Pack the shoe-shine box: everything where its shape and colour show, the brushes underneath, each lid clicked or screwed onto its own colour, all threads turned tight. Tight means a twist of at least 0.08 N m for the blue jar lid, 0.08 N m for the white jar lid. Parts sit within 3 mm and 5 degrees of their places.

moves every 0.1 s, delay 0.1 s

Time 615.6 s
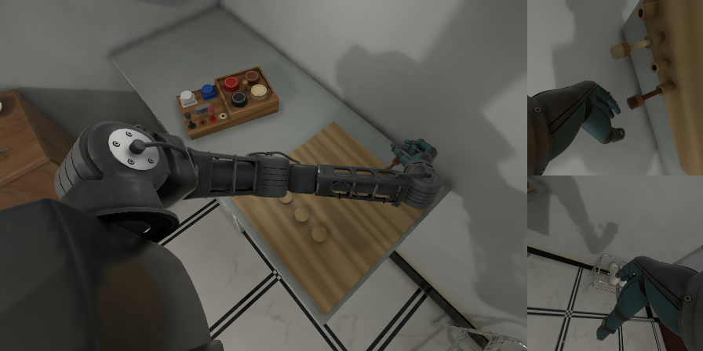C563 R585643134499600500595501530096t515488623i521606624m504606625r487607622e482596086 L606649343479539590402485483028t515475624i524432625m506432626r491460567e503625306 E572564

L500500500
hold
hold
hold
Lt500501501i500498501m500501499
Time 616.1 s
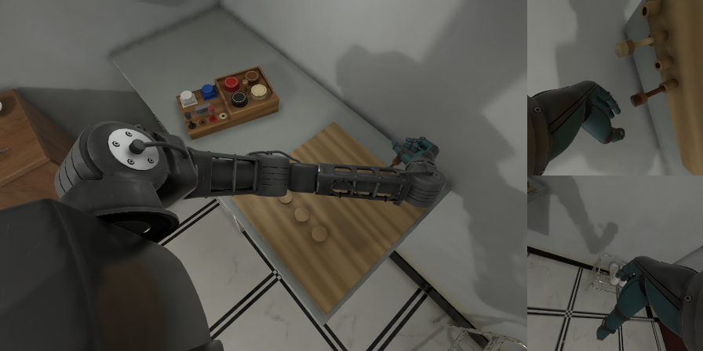C563 R585643134499600500595501530096t515488623i521606624m504606625r487607622e482596086 L606648344479539590403485483028t515475624i524432625m506432626r491460567e503625306 E572564

Lt500509502i499489503m500508494
Lt500522502i497476502m499519478
Lt500531499i493469498m500523461
Lt500529497i493474496m500515459
Li494485496m501506475
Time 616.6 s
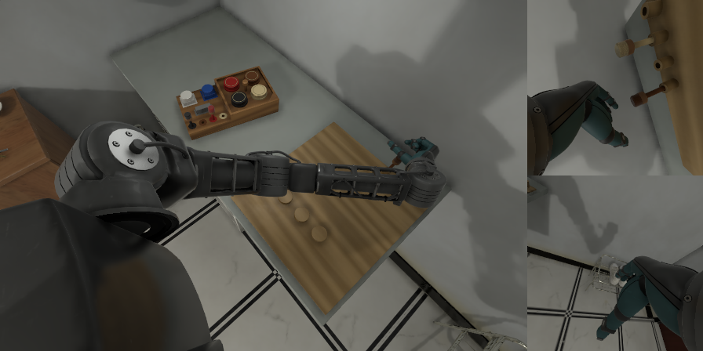C563 R585643134499600500595501530096t515488623i521606624m504606625r487607622e482596086 L606648343479539590403485483056t515500626i519404627m505454595r491460567e503625306 E572564

Lm501502490
Lm500500495
hold
Lm500499497
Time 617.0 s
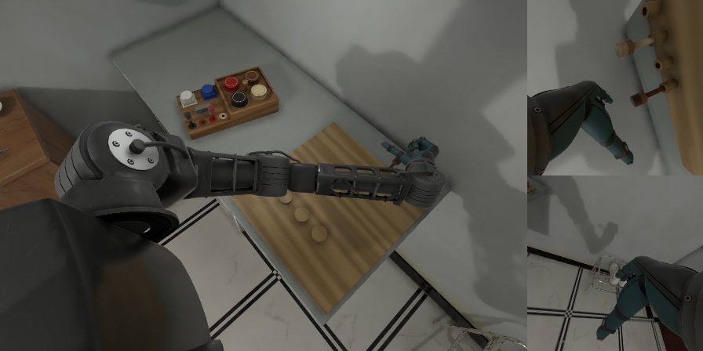C563 R585643134499600500595501530096t515488623i521606624m504606625r487607622e482596086 L606648343479539590403485483071t515512623i515394624m506457577r491460567e503625306 E572564

hold
hold
L500497499496499498500t500486502i500515502
L500495498491498496500t500483502i500518502
L501495498488498494500t500485501i500516501e499498507
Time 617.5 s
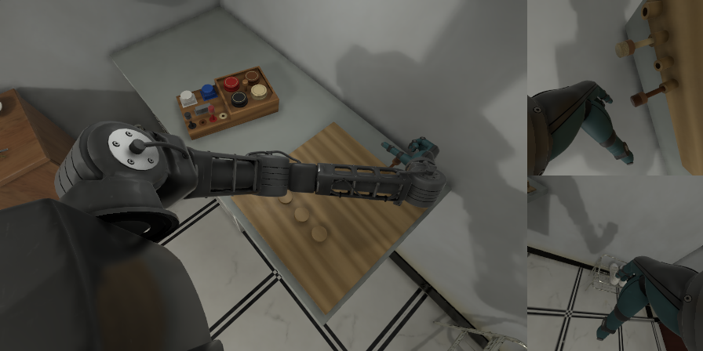C563 R585643134499600500595501530096t515488623i521606624m504606625r487607622e482596086 L606648343479541589402486483068t515510624i515397624m506456575r491460567e503625306 E572564

L500497498486497492500t500490500i500511500e498496511
L500497499484496492500t500491500i500511500
L500498498483496492500t500488500i500512500
L500499497483496492500t500490500i500506500
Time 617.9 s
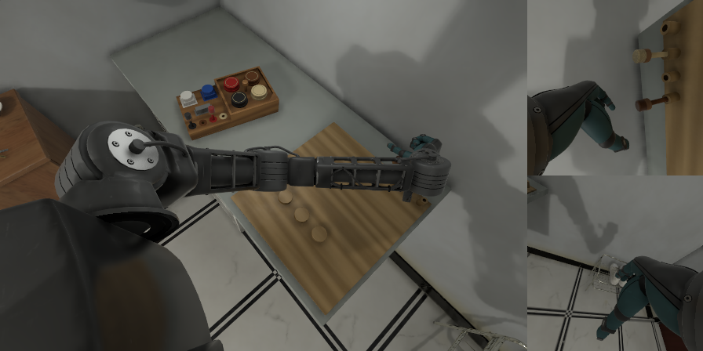C563 R585643134499600500595501530096t515488623i521606624m504606625r487607622e482596086 L606647342480560578402492481041t515492625i515417626m506456575r491460567e503624309 E572564

L500498497483496492500t500491500i500505500
L500497498483496492500t500500499i500505499m500500499r499499499e497498509
L500498498484496493500t500499500i500503500m500500499
L500498500484495493500t500498499i500504499
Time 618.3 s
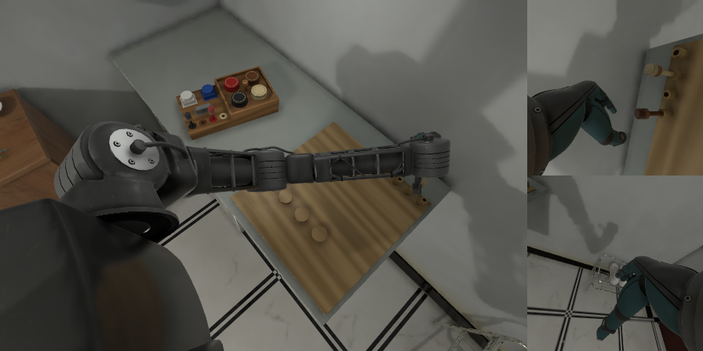C563 R585644134499600500595501530096t515488623i521606624m504606625r487607622e482596086 L606647340485580558403499476026t515482625i515425625m506456574r490460566e502625310 E572564

L500499498483495493500t501492499i501507499m500500498r500500498e498501501
L500499497483495493500t500498500i500502500m500500501r500501500
L500499499483495494500i500497501
L500499499483495494500r500500501
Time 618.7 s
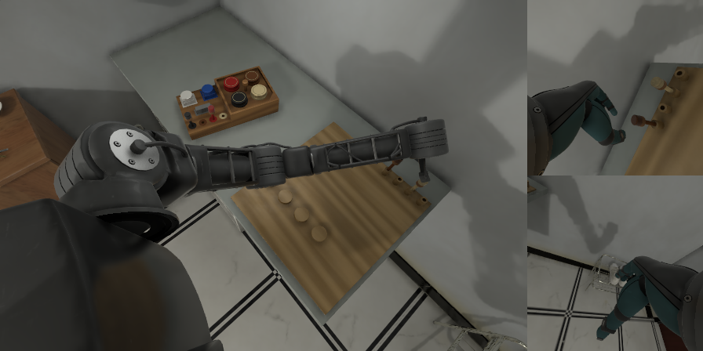C563 R585643134499600500595501530096t515488623i521606624m504606625r487607622e482596086 L606647339490593536405502469019t515478624i516431624m506456573r490460565e501625311 E572564

L500500499483495494500
L499501499484495494500e496502504
L499503499485496495500e494500509
L499509500489497496500
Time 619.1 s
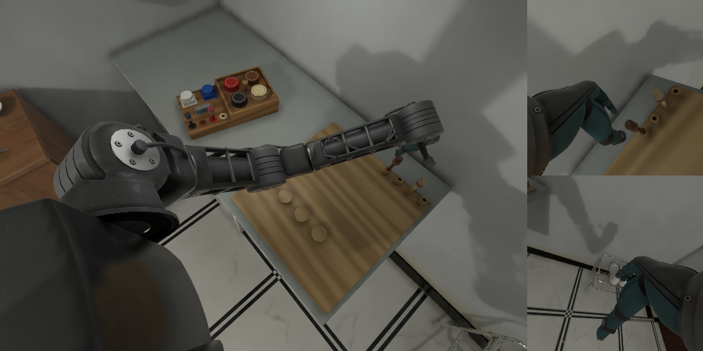C563 R585644134499600500595501530096t515488623i521606624m504606625r487607622e482596086 L607648337497600509408501461024t515480625i515426626m506456574r490460566e499626312 E572564

L500513499493498498500
L500511499
hold
hold
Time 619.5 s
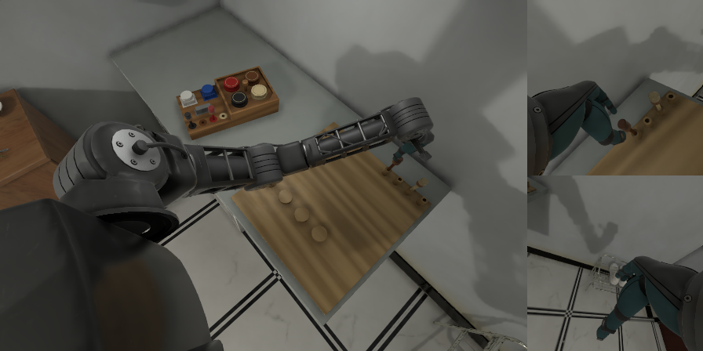C563 R585643134499600500595501530096t515488623i521606624m504606625r487607622e482596086 L607651336500600500409500459024t515480625i515426626m506456574r490460566e498627312 E572564

hold
L503510501500500501500t500498500i500502500
L505520502499500502500t500493499i500506499m500500499r500500499
L503522502t500498500i500501500m500500499r500500501
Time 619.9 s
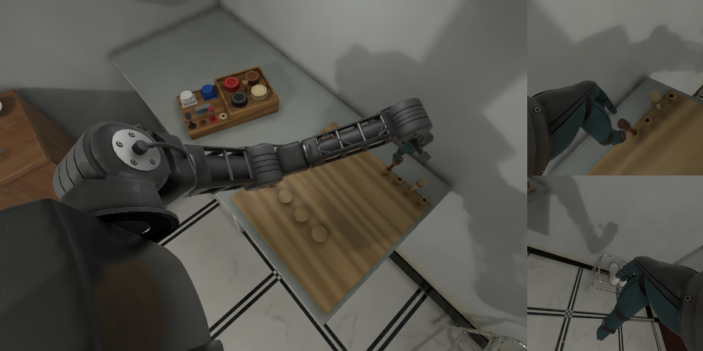C563 R585643134499600500595501530096t515488623i521606624m504606625r487607622e482596086 L607653337499600500409499459024t515480625i515426626m506456574r490460566e499626311 E572564

L501518501i499500500m499500500
L499511500m500500501r500500501
L500505499
hold
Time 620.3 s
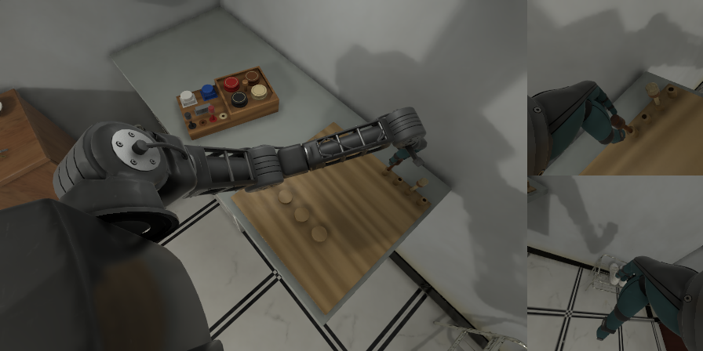C563 R585643134499600500595501530096t515488623i521606624m504606625r487607622e482596086 L608661337498600499409498459020t515477624i515428626m506456574r490460566e499627311 E572564

hold
Lt500494500i500506500
hold
Li500506500
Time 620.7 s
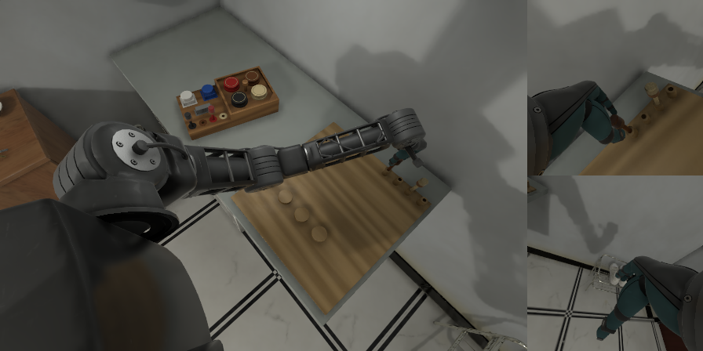C563 R585643134499600500595501530096t515488623i521606624m504606625r487607622e482596086 L608661337498600499409498459017t515475625i515430626m506457574r490460566e499627311 E572564

Lt500495500i500506500
Lt500496500i501506500
Lt500496500i501506500
Lt501497499i501505499m500500499r500500499
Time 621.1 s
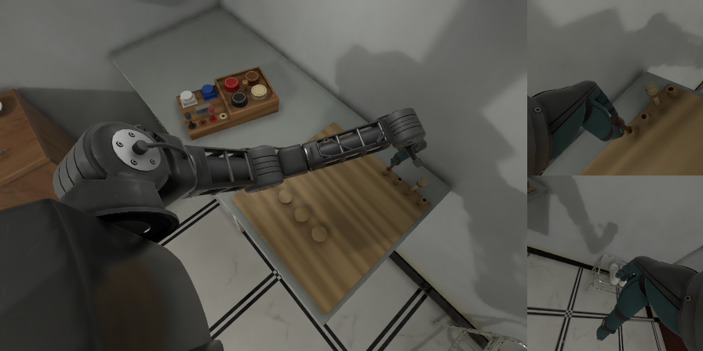C563 R585643134499600500595501530096t515488623i521606624m504606625r487607622e482596086 L608661337498600499409498459010t515471625i515436626m506457574r490460566e499627311 E572564

Lt501492497i501509497m500500497r500500497
L499500500t501487495i502513495
Lt501486496m500500497r500500497
L500498500t501485496i502512496m500500497r500500497
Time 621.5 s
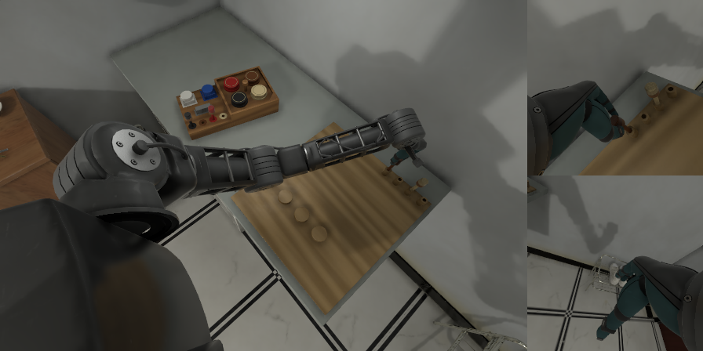C563 R585643134499600500595501530096t515488623i521606624m504606625r487607622e482596086 L608661337498600499409498459009t515471624i516438625m506456572r490460564e499627311 E572564

L500487500m500500497
L500472500m500500497r500500497
L498459502
L494452504m500500497r500499497
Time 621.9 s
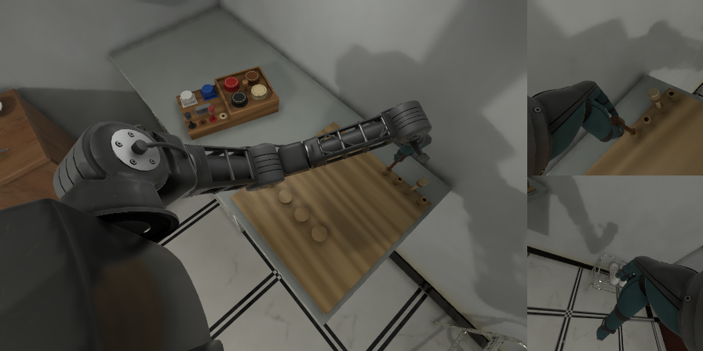C563 R585643134499600500595501530096t515488623i521606624m504606625r487607622e482596086 L607653337498600499409498459009t515470624i516438625m507456568r490460560e499626311 E572564

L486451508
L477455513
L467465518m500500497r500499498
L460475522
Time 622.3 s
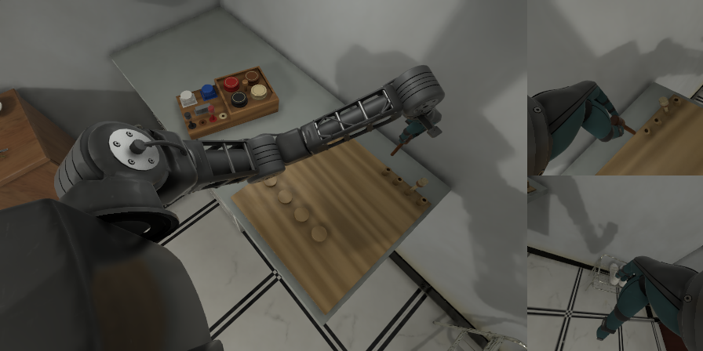C563 R585643134499600500595501530096t515488623i521606624m504606625r487607622e482596086 L600633341499600499409498459008t515470624i516438625m507456566r490459558e499623316 E572564

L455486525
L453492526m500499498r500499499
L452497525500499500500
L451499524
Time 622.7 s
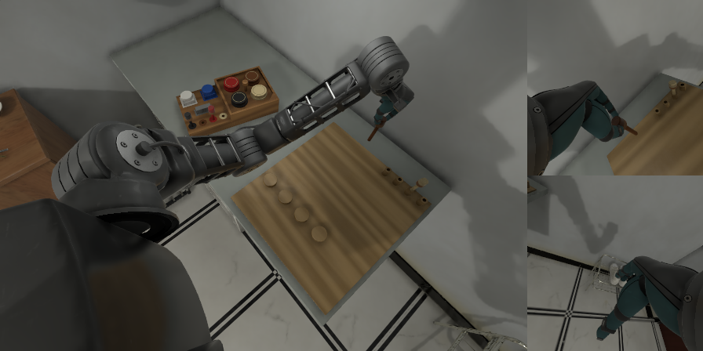C563 R585643134499600500595501530096t515488623i521606624m504606625r487607622e482596086 L581627352499600499409499459001t515465623i516442624m507456563r490457556e488627323 E572564

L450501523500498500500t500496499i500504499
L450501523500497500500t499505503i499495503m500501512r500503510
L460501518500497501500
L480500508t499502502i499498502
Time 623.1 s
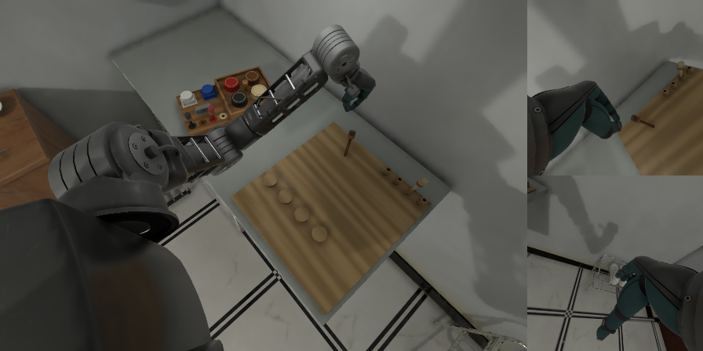C563 R585644134499600500595501530096t515488623i521606624m504606625r487607622e482596086 L558627362499600500411499455000t515463623i516444625m507457571r490460563e469632326 E572564

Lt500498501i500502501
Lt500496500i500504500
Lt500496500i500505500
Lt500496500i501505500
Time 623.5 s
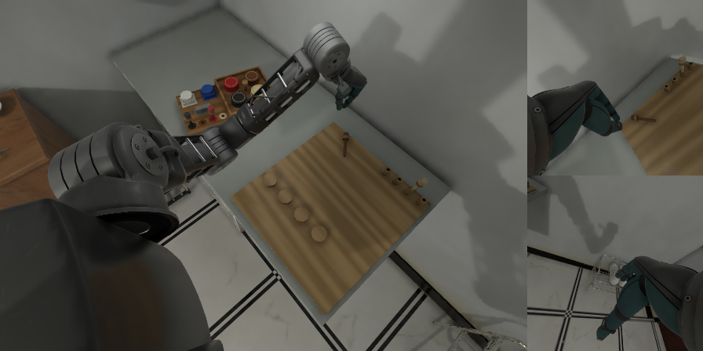C563 R585643134499600500595501530096t515488623i521606624m504606625r487607622e482596086 L557627362499600499411498455000t515461624i516446626m507456574r490460566e468632327 E572564

L500500500t500498499i501503499
Lt500501500i500496501m499500502
Lt500514502i499482503m499499515
Lt500526503i501461503m498483538
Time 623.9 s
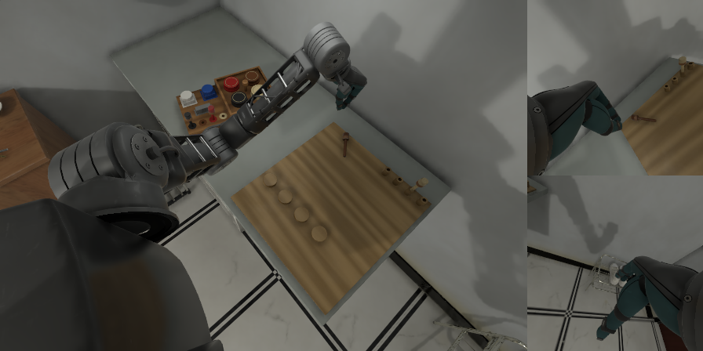C563 R585643134499600500595501530096t515488623i521606624m504606625r487607622e482596086 L557627362498600499411498455000t515461625i517447626m506456575r490460566e468631327 E572564

Lt500543500i505455499m499451547
Lt501536498i507463496m501442535
Lt501526496i506479496m502453514
Lt500514497i503489497m502481501
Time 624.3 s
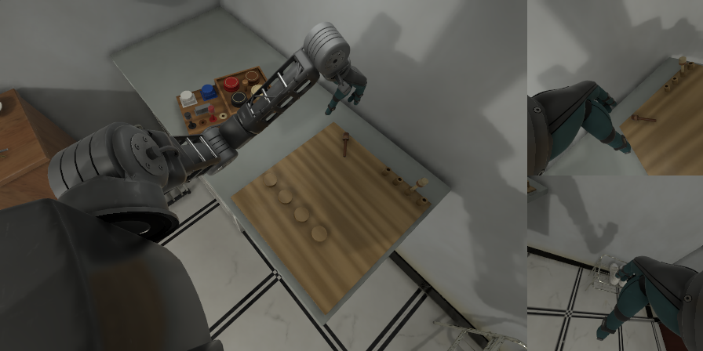C563 R585643134499600500595501530096t515488623i521606624m504606625r487607622e482596086 L557627362498600499411498455083t515502626i522402627m505407626r490460566e468631327 E572564

Lm500492499
hold
Lt500497501i500502501m500502500
L503506501499503500500t500485501i500512501m500512500
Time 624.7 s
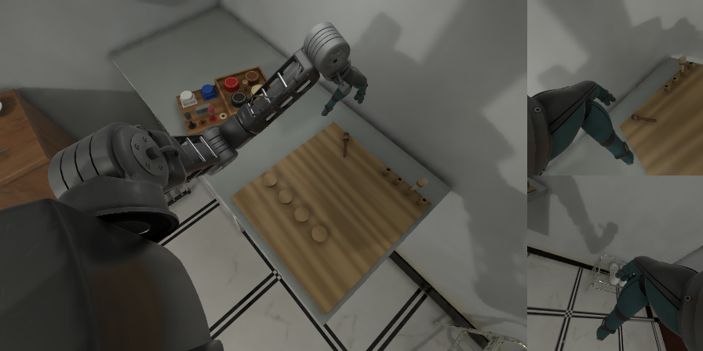C563 R585643134499600500595501530096t515488623i521606624m504606625r487607622e482596086 L557627362498600499411498455096t515512623i523395624m506394625r490460566e468631327 E572564

L507513504498507499500t500484501
L511520506496510499500i500511500m500512500
L514524507495513499500t500490500i500509500m500512500
L516526508495514499500t500486500i500511500m500512500
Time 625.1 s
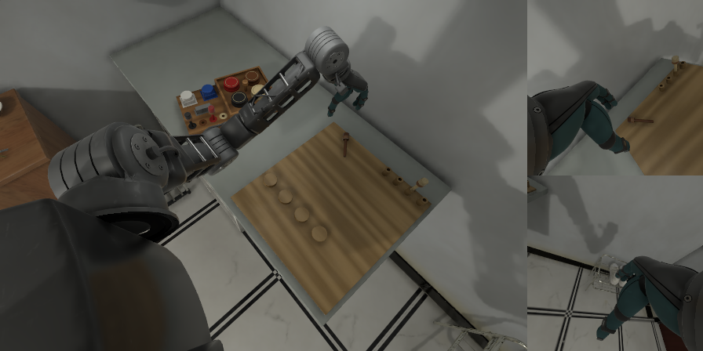C563 R585643134499600500595501530096t515488623i521606624m504606625r487607622e482596086 L561633364499600495406497465073t515496624i523408626m506408625r490460566e469631327 E572564

L515527508496514499500t500485500i500510500m500512500
L515526508496514498500i500510500m500511500
L515526508495513498500t500498500i500504500m500505500
L514525507495512499500t500498500i500505500m500505500
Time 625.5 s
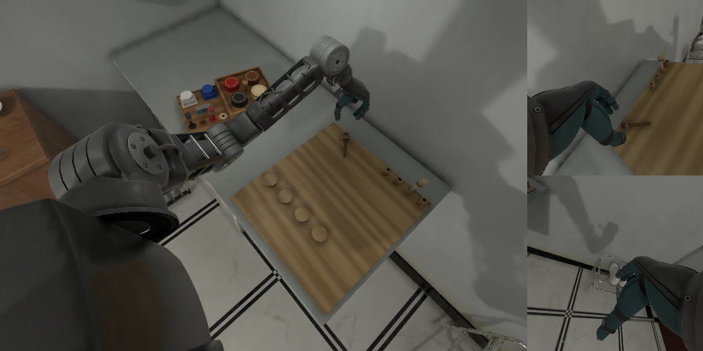C563 R585643134499600500595501530096t515488623i521606624m504606625r487607622e482596086 L567645367499599488401497486044t515481624i523421626m506423625r490460566e472630328 E572564

L513525506496512499500t500501500i500502500m500501500
L512524506497511499500t500495499i500504499m500503499r500500499
L511523506497509499500t500499500i500502500m500501500r501500500
L510523505497509499500t500495499i500504499m500503499r500500499
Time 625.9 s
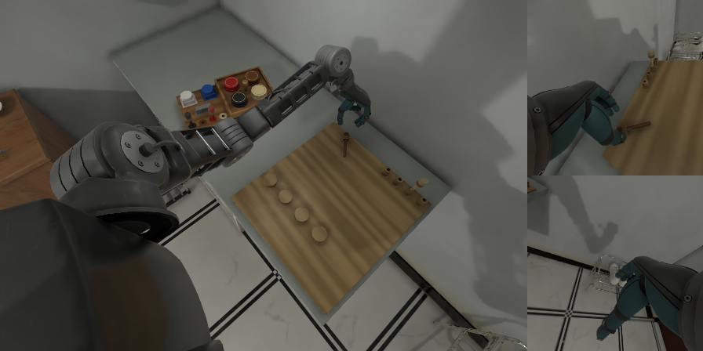C563 R585643134499600500595501530096t515488623i521606624m504606625r487607622e482596086 L573655370497598483400498503039t515480624i523425625m506426625r490460566e479626330 E572564

L510523505497509499500t500501500i500501500m500500501r500500501
L509521504498508499500
L508519504498507499500
L505513503
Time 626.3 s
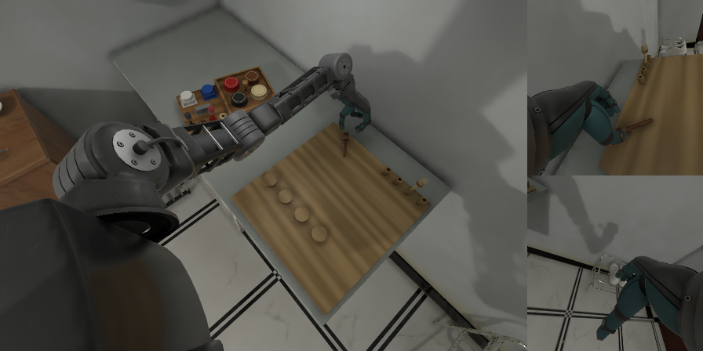C563 R585643134499600500595501530096t515488623i521606624m504606625r487607622e482596086 L577665371496598479401500516038t515479624i523427625m506426626r490460566e486620331 E572564

L502505501500501500500
L500501500
hold
Lt500499500i500502500m500502499
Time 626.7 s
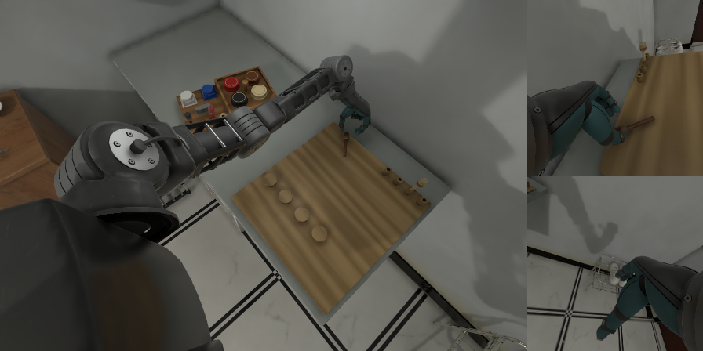C563 R585643134499600500595501530096t515488623i521606624m504606625r487607622e482596086 L578667372496597478402500518038t515480624i523427625m506426626r490460566e489618332 E572564

L500507501t500497500i500501500m500503499r500500499
L499516503500499501500t500500501m500502499r500499500
L499520503500498501500t500497500i500501500m500502500
L500519502t500501500m500499500r500500501
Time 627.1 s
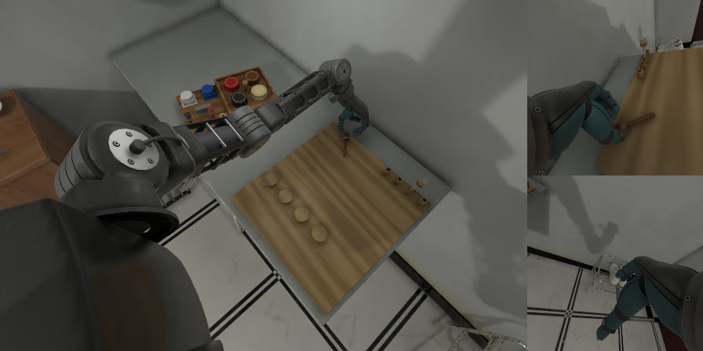C563 R585643134499600500595501530096t515488623i521606624m504606625r487607622e482596086 L577671373495597478401499517035t515478624i523428625m506429625r490460566e490617332 E572564

L500517500t500499500
L500515499t500501500m500499500r500501500
L500510499
hold
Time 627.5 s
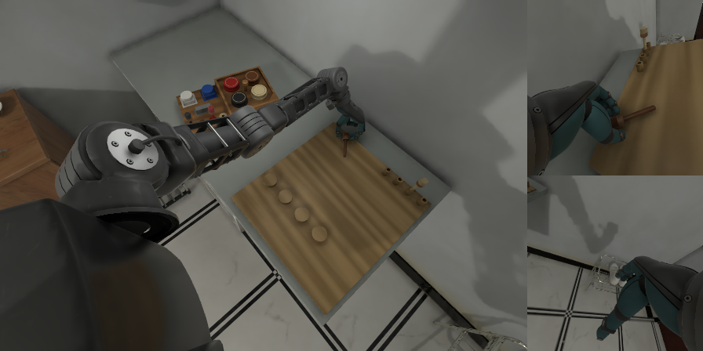C563 R585643134499600500595501530096t515488623i521606624m504606625r487607622e482596086 L577678373495597478401499516035t515478624i523429625m506428625r490460567e492617331 E572564

hold
Lt500498500i501502500m500502500
Lt500495500i501504500m500504500
Li500504500m500504500
Lt500496500i500504500m500504500
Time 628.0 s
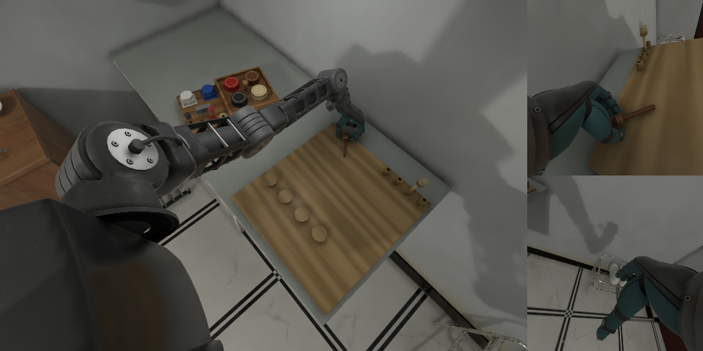C563 R585643134499600500595501530096t515488623i521606624m504606625r487607622e482596086 L577679373496597478401499516030t515476624i524431625m506430625r490460566e492617331 E572564

Lt500496500i500505500m500504500
Lt500496500m500504500
Lt500496500i500505500m500504500
Lt500501500i499500500m500504500
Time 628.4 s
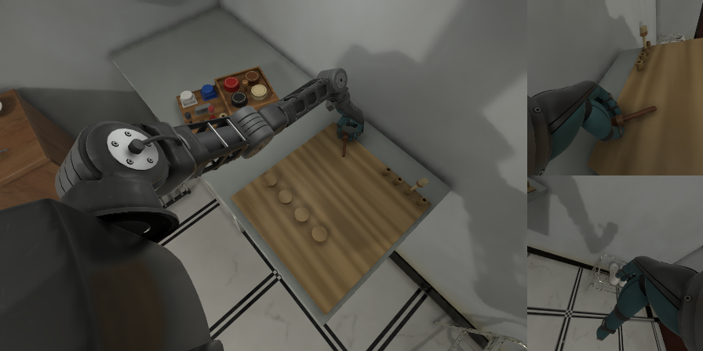C563 R585643134499600500595501530096t515488623i521606624m504606625r487607622e482596086 L577679373496597478401499516022t515472625i524436625m506435625r490460566e492617331 E572564

Lt500499500i500501500m501500500
Lt500494498i499502499m500501499r500500499
Lt501490498i500504499m500501499r500500497
hold
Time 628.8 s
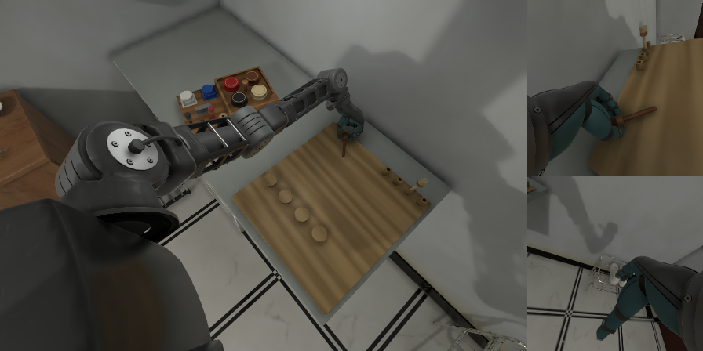C563 R585643134499600500595501530096t515488623i521606624m504606625r487607622e482596086 L577679373496597478401499516020t515471624i524436625m506436625r490460566e492617331 E572564

Lt501493498i499504499m500503499r500500497
Li499505499r500500497
hold
Lr500500497
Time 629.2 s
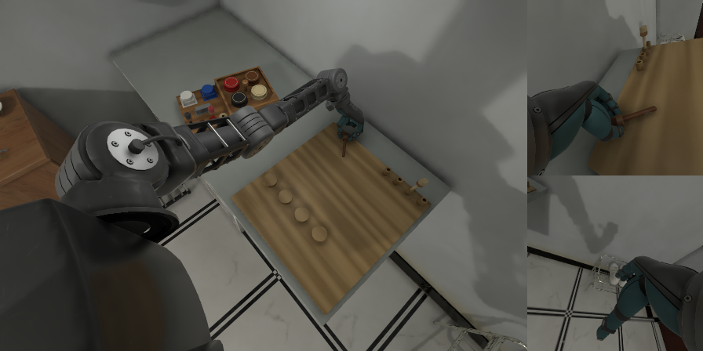C563 R585643134499600500595501530096t515488623i521606624m504606625r487607622e482596086 L577679373496597478401499516020t515471624i524436625m506436625r490460562e492617331 E572564

L500493500
L499483501501500500500
L496478502505497500500t501493499r500499498
L491478502510494500500
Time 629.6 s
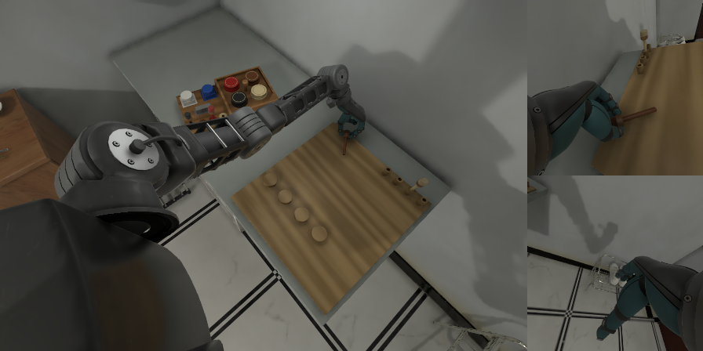C563 R585643134499600500595501530096t515488623i521606624m504606625r487607622e482596086 L577674373496598480401499516020t515471624i524437626m506436625r490460559e491618331 E572564

L487481501513492500500
L485482501515491500500r500499499
L486482501516490500500
L486481501517490500500
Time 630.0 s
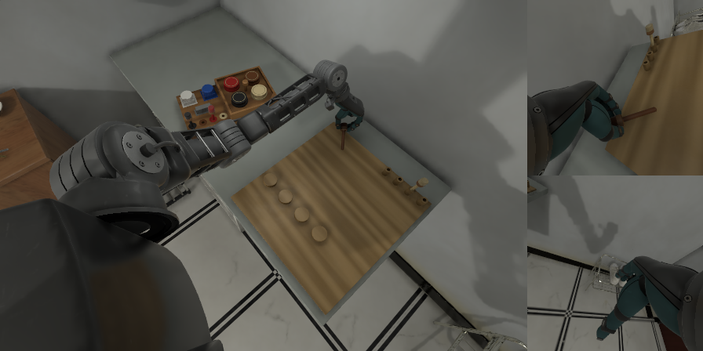C563 R585643134499600500595501530096t515488623i521606624m504606625r487607622e482596086 L572666375497600499400497503020t515471624i524437626m506436625r490459558e478627329 E572564

L486482501517491500500
L486483502517491500500e480510493
L486484502516490501500
L485484502516490501500
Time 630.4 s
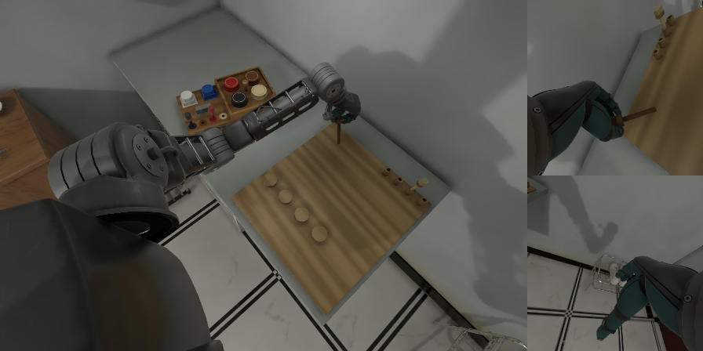C563 R585644134499600500595501530096t515488623i521606624m504606625r487607622e482596086 L566658376495597524401498488020t515471624i524437626m506436625r490458557e466632327 E572564

L484484502517491502500
L483485503517491504500
L483487503516490505500
L482487503516490505500
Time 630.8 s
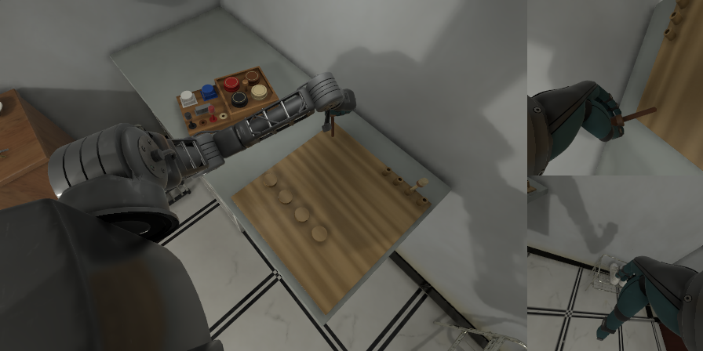C563 R585644134499600500595501530096t515488623i521606624m504606625r487607622e482596086 L558651378487588546403499474020t515471624i524437626m506436625r490458557e460634325 E572564

L482488502516490505500
L481489503515490506500
L481489503515490507500
L481489504516490507500
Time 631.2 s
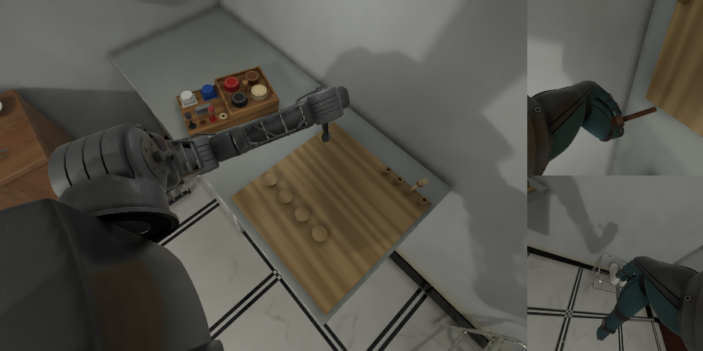C563 R585643134499600500595501530096t515488623i521606624m504606625r487607622e482596086 L550646380473574561408500460020t515471624i524437626m506436625r490458557e456635324 E572564

L479489504515490507500
L477489504514489507500
L474489505513488507500
L471490506512486507500
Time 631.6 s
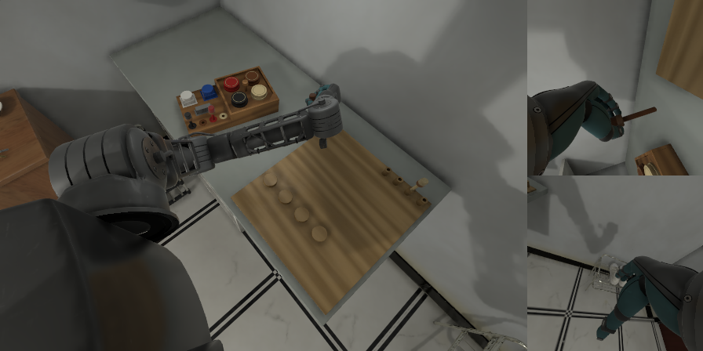C563 R585643134499600500595501530096t515488623i521606624m504606625r487607622e482596086 L538639382454554571417502444020t515471624i524437626m506436625r490458557e453634325 E572564

L466490506510485507500
L462490507508483506500
L459490508506482506500
L458492507505482505500
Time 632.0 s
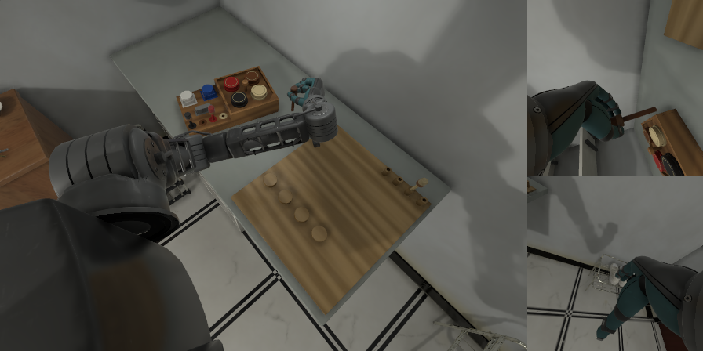C563 R585643134499600500595501530096t515488623i521606624m504606625r487607622e482596086 L524635385436541564430503428020t515471624i524437626m506436625r490458557e451634326 E572564

L456493507504482504500e491504493
L453495506502481503500t502493498r500499500e495513480
L451498505501480502500e500519469
L449500504500480501500e503519465
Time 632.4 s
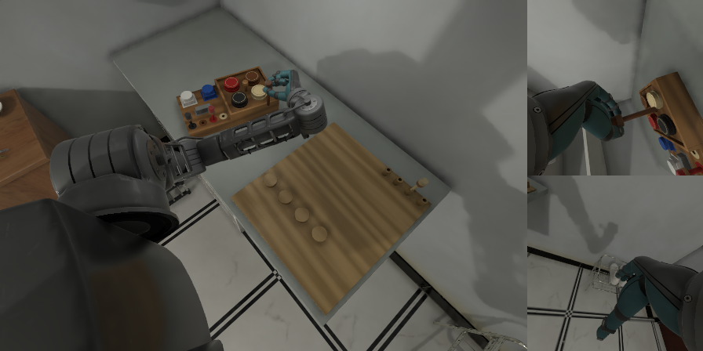C563 R585644134499600500595501530096t515488623i521606624m504606625r487607622e482596086 L504632387419535546452504412020t515471624i524437626m506436625r490458557e448636322 E572564

L448500504500481501500e505517464
L447500504500481501500e509515465
L446501502500481501500e513513467
L445501501500481501500e507508477
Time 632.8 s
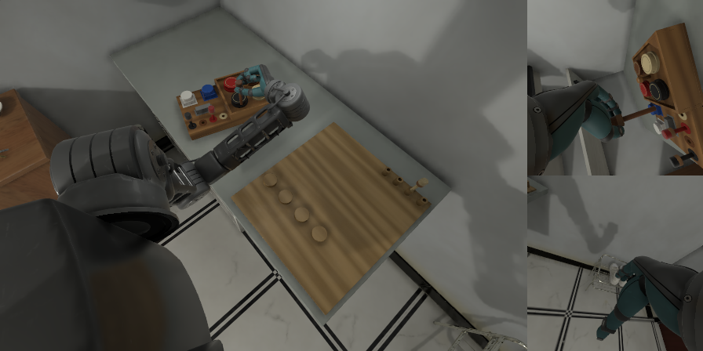C563 R585644134499600500595501530096t515488623i521606624m504606625r487607622e482596086 L481632388409535521479504402020t516471624i524436626m506436625r490457557e449643308 E572564

L444501500500481501500
L444500500500481500500
L448502499500483500500
L455505498500485500500
